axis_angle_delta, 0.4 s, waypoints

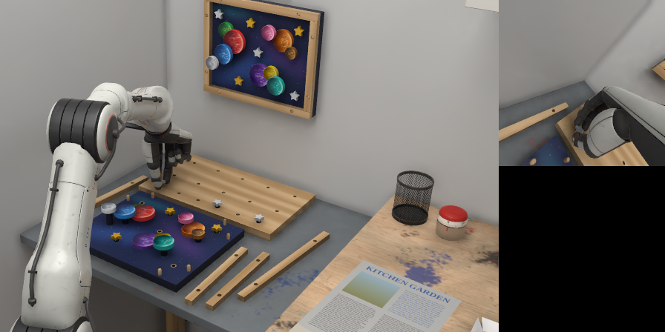R 719 327 44, -1 0 -100, 91 41 -1, 13, tips 22 51 176, 33 85 178, 9 84 177, -14 57 89, -30 57 81. Base. Camera -470 -688 886, 75 47 -46, 55 -84 3

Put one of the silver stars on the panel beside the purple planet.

position: 0.0 0.0 0.3; gripper: 0.0; thumb: 0.0 0.8 -0.2; index: -0.1 -0.4 -0.1; middle: 0.0 -0.5 -0.1; ring: 0.0 0.1 -0.7; little: 0.0 0.2 -0.5
base: 0.0 0.0 0.0
